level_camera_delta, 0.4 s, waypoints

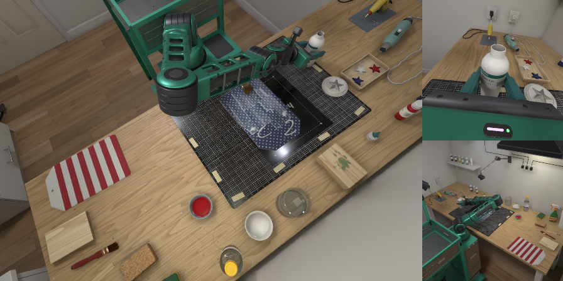R 382 700 685, 78 40 47, 52 0 -86, 57. Camera 775, -9 92 37, 100 9 0

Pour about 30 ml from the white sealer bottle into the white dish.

R499473497499501501495
